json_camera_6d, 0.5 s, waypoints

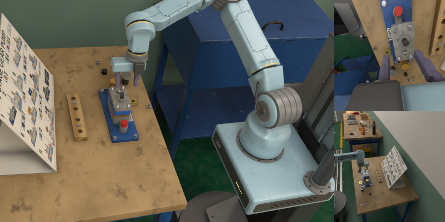R -106 -92 1403, -13 80 58, -95 7 -32, 49. Camera 1071, 17 -70 -69
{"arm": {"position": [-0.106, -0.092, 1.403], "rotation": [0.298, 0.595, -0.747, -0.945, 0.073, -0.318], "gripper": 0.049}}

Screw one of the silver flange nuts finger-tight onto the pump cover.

{"arm": {"position": [-0.044, -0.092, 1.457], "rotation": [0.203, 0.702, -0.682, -0.964, 0.021, -0.265], "gripper": 0.023}}
